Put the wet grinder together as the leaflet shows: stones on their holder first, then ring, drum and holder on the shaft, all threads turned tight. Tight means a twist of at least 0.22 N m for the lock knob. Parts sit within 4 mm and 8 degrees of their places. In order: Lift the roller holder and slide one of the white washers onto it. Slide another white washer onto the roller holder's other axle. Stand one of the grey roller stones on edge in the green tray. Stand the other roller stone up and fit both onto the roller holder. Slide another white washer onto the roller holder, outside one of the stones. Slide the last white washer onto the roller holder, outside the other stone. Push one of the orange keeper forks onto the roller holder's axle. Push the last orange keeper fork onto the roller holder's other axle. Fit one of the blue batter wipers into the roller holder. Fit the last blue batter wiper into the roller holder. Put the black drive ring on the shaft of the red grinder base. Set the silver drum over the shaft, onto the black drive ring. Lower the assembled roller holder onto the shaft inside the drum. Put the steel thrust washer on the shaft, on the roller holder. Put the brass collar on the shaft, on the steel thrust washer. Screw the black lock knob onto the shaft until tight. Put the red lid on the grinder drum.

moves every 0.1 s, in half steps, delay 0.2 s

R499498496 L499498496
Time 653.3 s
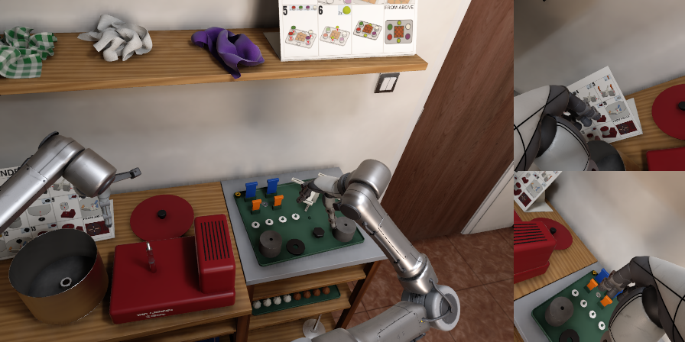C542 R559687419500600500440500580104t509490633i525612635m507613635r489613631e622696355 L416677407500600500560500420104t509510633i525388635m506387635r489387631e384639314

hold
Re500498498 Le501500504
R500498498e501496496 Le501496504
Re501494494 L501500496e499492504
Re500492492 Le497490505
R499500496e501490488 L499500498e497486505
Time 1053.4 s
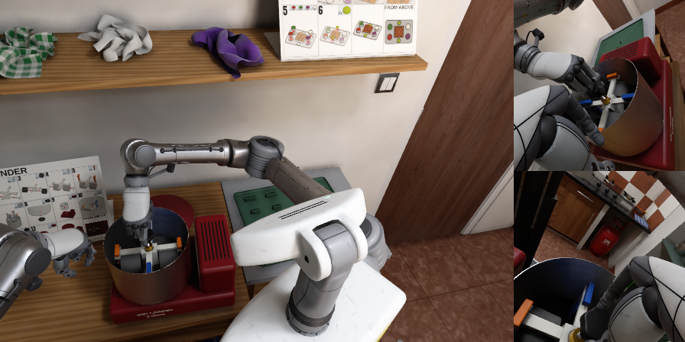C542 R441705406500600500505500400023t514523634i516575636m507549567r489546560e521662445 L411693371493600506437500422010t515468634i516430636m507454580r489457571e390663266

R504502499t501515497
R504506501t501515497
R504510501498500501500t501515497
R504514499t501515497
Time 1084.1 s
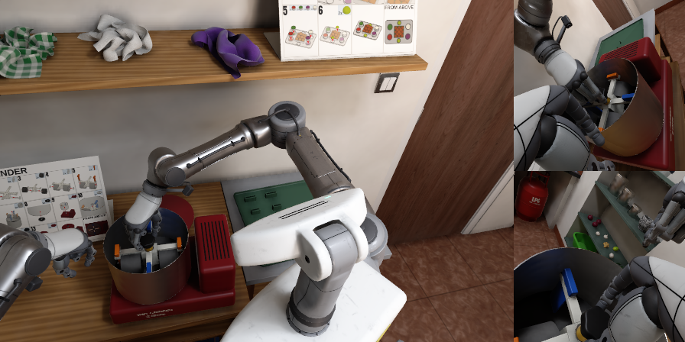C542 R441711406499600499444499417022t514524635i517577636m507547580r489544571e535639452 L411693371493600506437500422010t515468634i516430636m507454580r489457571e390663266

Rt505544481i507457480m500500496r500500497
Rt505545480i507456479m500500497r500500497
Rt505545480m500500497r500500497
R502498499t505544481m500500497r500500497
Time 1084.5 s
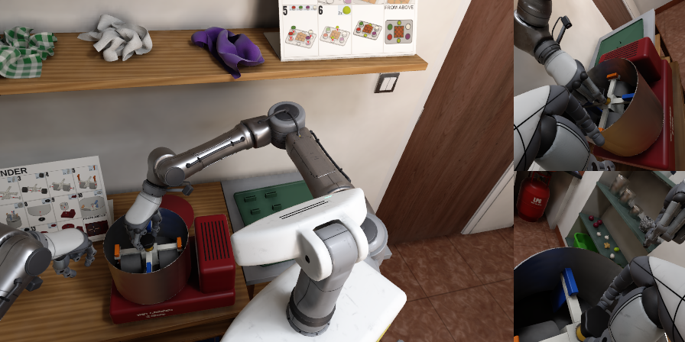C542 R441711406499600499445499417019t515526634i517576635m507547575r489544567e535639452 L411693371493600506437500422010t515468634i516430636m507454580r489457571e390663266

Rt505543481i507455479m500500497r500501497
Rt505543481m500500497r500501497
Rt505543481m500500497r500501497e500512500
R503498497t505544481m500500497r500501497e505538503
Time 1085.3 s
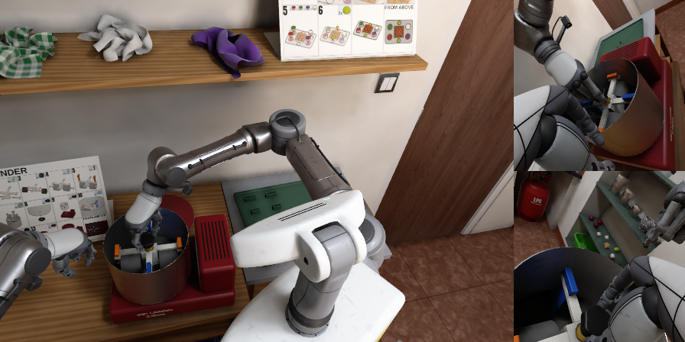C542 R441711406499600499445499417020t515526634i517576635m507548568r489546561e537649453 L411693371493600506437500422010t515468634i516430636m507454580r489457571e390664266

Rt505543481
Rt505544481
Rt505544481
Rt505544481
R503498497500506500500t505544481
R503498497500516500500t505544481
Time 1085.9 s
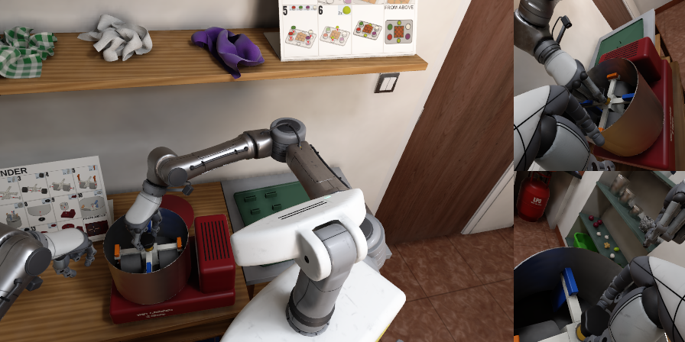C542 R441711406499600499444499417020t515526634i516576635m507548568r489546561e537652453 L411693371493600506437500422010t515468634i516430636m507454580r489457571e390664266

R503500497500526500500t504544481
R502500499500532500500t504544481
R502500499500536500500t504544481
R502500499500538502500t504543481
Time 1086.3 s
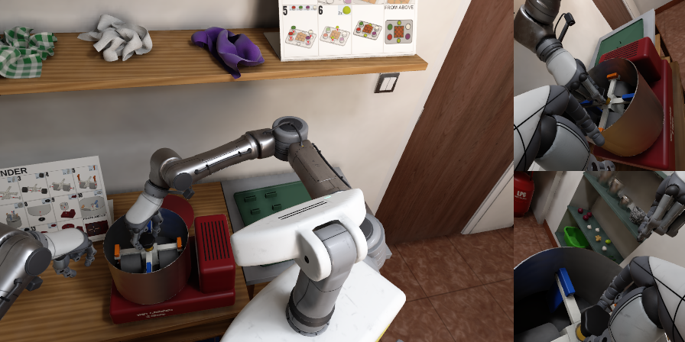C542 R441711406499600500429499430020t515526634i517576635m507548568r489546561e540651454 L411693371493600506437500422010t515468634i516430636m507454580r489457571e390664266

R502500499500538502500t504544481
R502500499500538500500t504544481
R503500497500536500500t504544481
R503500497500536500500t504543481
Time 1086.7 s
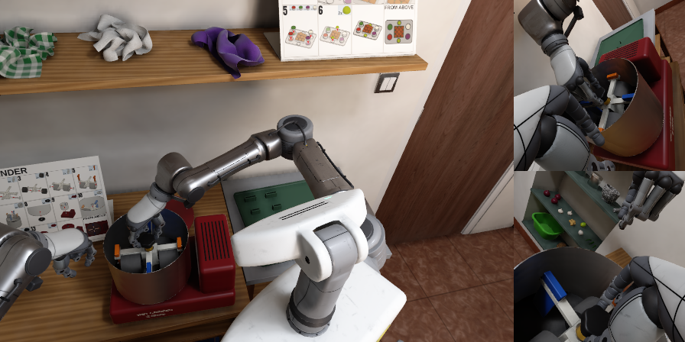C542 R441711406499600500414499449020t515526634i517576635m507548568r489546561e543651455 L411693371493600506437500422010t515468634i516430636m507454580r489457571e390664266

R503500497500534502500t504544481
R503500497500532502500t504543481
R502500499500522500500t504544481
R500500498500510500500t504543481
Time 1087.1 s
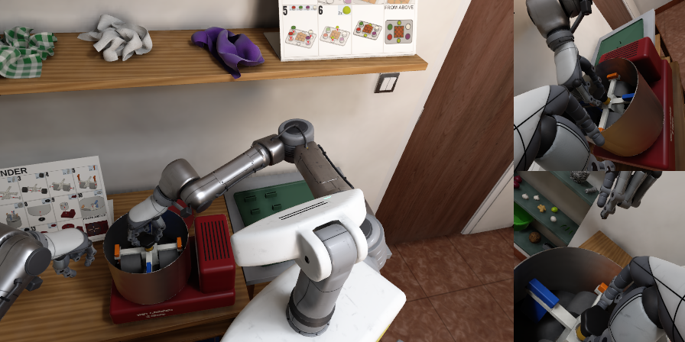C542 R441711406498600500404498471020t515527634i517576635m507548568r489546561e544656455 L411693371493600506437500422010t515468634i516430636m507454580r489457571e390664266

Rt504543481
Rt504544481
Rt504544481
R502500499500506500500t504544481
R502500499500516500500t504544481
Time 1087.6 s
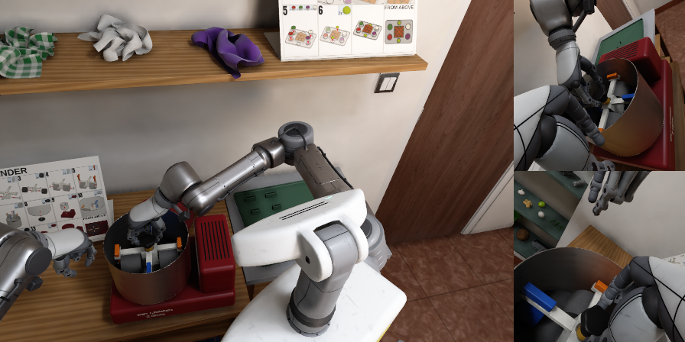C542 R441711406499600500403498475020t515526634i517576635m507548568r489546561e544656455 L411693371493600506437500422010t515468634i516430636m507454580r489457571e390664266

R503500497502526500500t504543481
R503500497502534500500t504544481e487516495
R500500498500538500500t504543481
R501500496500538500500t504543481
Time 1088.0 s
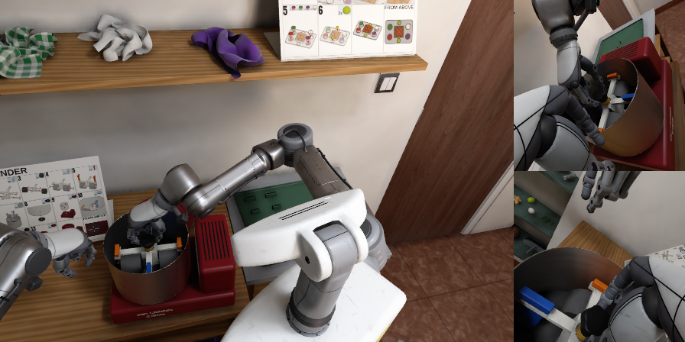C542 R441711406498600501400498492020t515526634i517576635m507548568r489546561e543659455 L411693371493600506437500422010t515468634i516430636m507454580r489457571e390664266

R503500497500536500500t504544481
R500500498500536500500t504543481
R501500496500538500500t504543481
R503500497502538500500t504544481
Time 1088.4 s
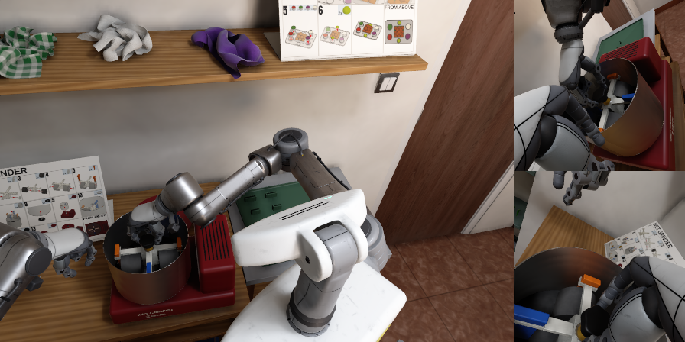C542 R441711406499600500402499518020t515526634i517576635m507548568r489546561e540663453 L411693371493600506437500422010t515468634i516430636m507454580r489457571e390664266

R501500496502534499500t504543481
R500500498500532498500t504543481
R500500498500524500500t504543481
Rt504544481
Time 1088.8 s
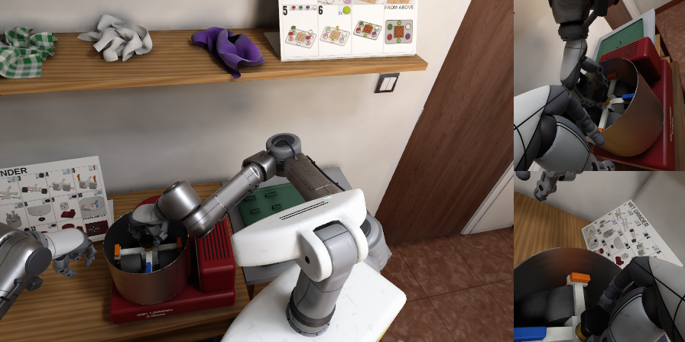C542 R441711406499600501408499540020t515526634i517576635m507548568r489546561e534665451 L411693371493600506437500422010t515468634i516430636m507454580r489457571e390664266

Rt504544481
Rt504544481
Rt504544481
R503500497500508500500t504544481
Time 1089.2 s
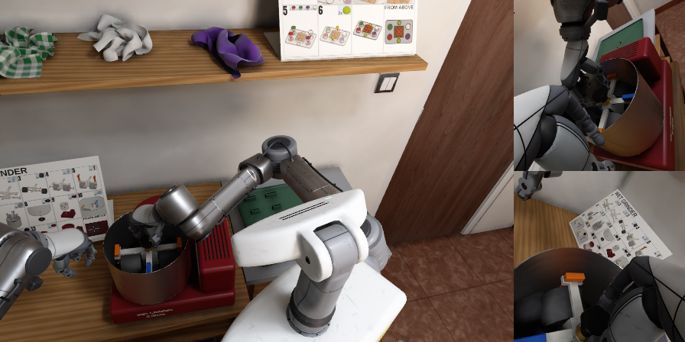C542 R441711406499600501411498546020t515526634i517576635m507548568r489546561e533666450 L411693371493600506437500422010t515468634i516430636m507454580r489457571e390664266

R503500497500518500500t504544481e483496494
R501500496500528500500t504543481
R501500496500534498500t504543481
R501500496500538498500t504543481
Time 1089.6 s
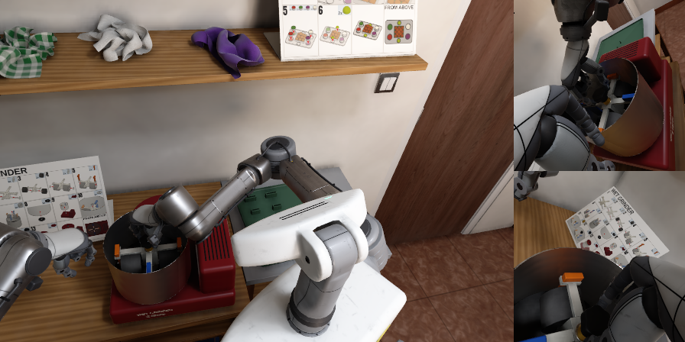C542 R441711406499600501417498556020t515526634i517576635m507548568r489546561e531665449 L411693371493600506437500422010t515468634i516430636m507454580r489457571e390664266

R501500496500540500500t504543481
R501500496500540500500t504543481
R501500496500540498500t504543481e461488482
R501500496500538498500t504543481e462464486
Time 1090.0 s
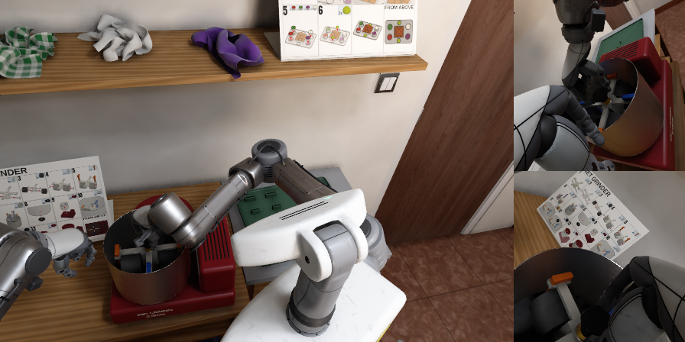C542 R441711405499600501436499577020t515527634i517576635m507548568r489546561e524668446 L411693371493600506437500422010t515468634i516430636m507454580r489457571e390664266

R500500498502534499500t504543481e464458487
R500498498502524500500t504543481e474470489
R500498498500512500500t504543481
Rt504543481
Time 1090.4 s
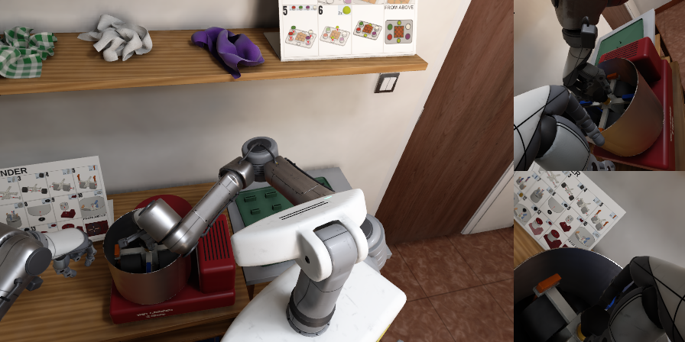C542 R441711405499600502454498589020t515527634i517577635m507548568r489546561e518661443 L411693371493600506437500422010t515468634i516430636m507454580r489457571e390664266

Rt504543481
Rt504543481
Rt501523493i502475492
Rt500499500i500499500
Ri500501500
hold
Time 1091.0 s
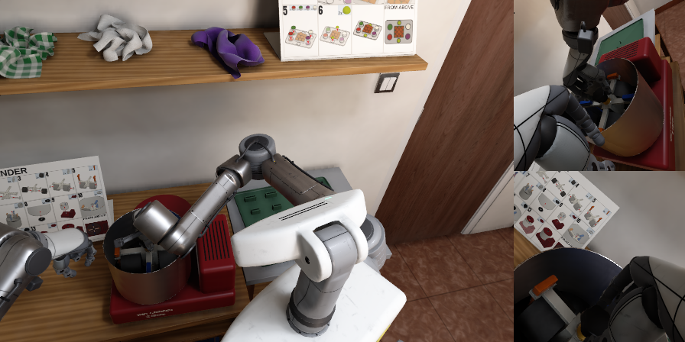C542 R441711406500600502455498589021t514525634i517577635m507548568r489546561e517660443 L411693371493600506437500422010t515468634i516430636m507454580r489457571e390664266

Rt500501500i500501500
Rt500500499
Rt499496500i500504500m500500501
Rt498490500i500508500m500499506r500498505
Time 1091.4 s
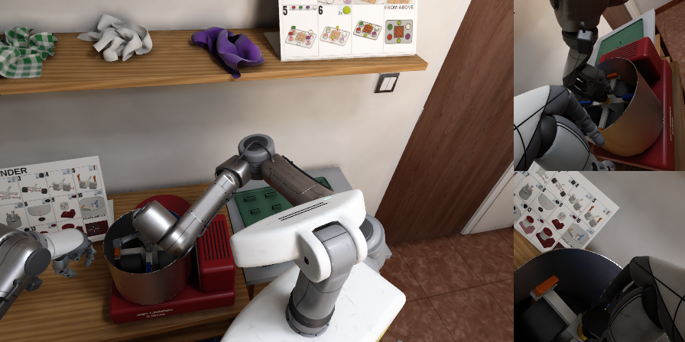C542 R441711405500600501456499590024t514524634i517580636m507548568r489546561e517660443 L411693371493600506437500422010t515468634i516430636m507454580r489457571e390664266

Rt499493500i500508500r500497507
Rt499497500i499503500m500500507r500497507
Rt500501500i499499500m500500506r500499506
Ri499497500m500500505
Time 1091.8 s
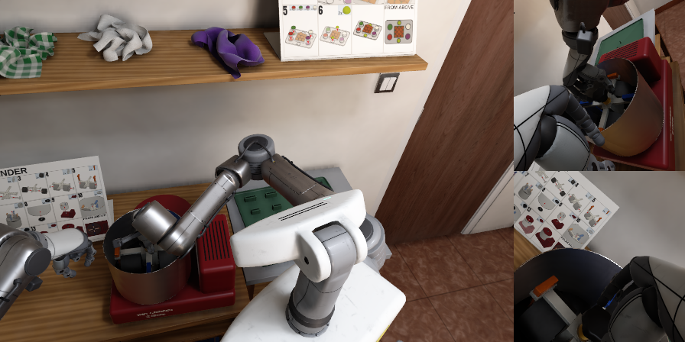C542 R441711405500600501456499590035t513517634i517587636m507547575r489543568e517660443 L411693371493600506437500422010t515468634i516430636m507454580r489457571e390664266

Ri500497500m500500503
Rm500500502
hold
R504498499500490500500r500500501e505480505
R504498499500470500500e521474516
